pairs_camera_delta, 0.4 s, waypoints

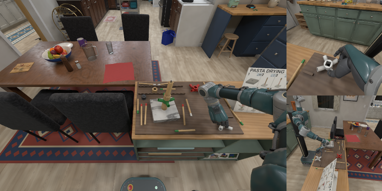R 471 148 647, 56 53 63, -1 77 -64, 37, tips 15 11 125, 15 82 125, 7 44 74, -10 40 66, -21 39 59. Base. Head 0 50. Camera 668, 0 -64 -77

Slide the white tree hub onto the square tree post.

position x=+22 y=+25 z=+26 rotation rx=-0.2 ry=+0.3 rz=-0.2 grip=+1 thumb thumb_x=+0 thumb_y=+0 thumb_z=+0 middle middle_x=+0 middle_y=+0 middle_z=+0 ring ring_x=+0 ring_y=+0 ring_z=-1 little little_x=+0 little_y=+1 little_z=-1 | base forward=+0 left=+0 turn_left=+0.0 | head pan=-0.2 tilt=+0.0
